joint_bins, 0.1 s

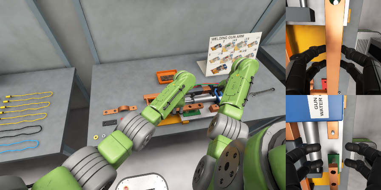R joints 39 5 65 34 132 131 -87, 467 -508 159, 0 0 -100, -100 -1 0, 44, tips 19 -30 130, 18 30 131, -18 30 130, -18 -30 130. L joints -49 42 23 28 37 -113 87, 466 -249 121, 0 1 -100, -100 -1 0, 23, tips 19 20 146, 18 -20 146, -18 -19 146, -18 20 146. Torso joints 810. Base. Head -9 54. Camera 109 -16 814, 57 -9 -82, -15 -99 0

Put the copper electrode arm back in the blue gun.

128 128 128 128 128 128 128 88 128 128 128 128 128 128 128 128 128 128 128 128 128 130 124 127 126 132 126 17 128 128 128 128 128 128 128 128 128 128 128 128 128 128 128 128 128 128
